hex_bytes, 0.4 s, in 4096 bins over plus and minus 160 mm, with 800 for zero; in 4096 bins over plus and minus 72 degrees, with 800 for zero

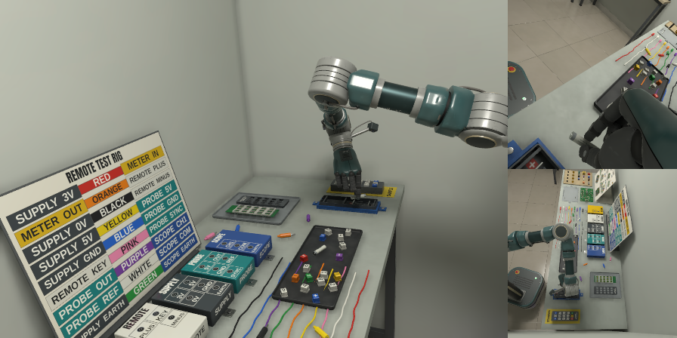R 263 487 1136, 13 99 -1, -9 0 -100, 0, tips 15 37 124, 16 57 127, 6 44 71, -10 40 63, -22 40 57. Base. Camera 561, -3 32 95, 100 10 0

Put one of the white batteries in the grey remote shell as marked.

8A960A9287C382C9B4FE6800800800800800800800800800800800800800800800800800800
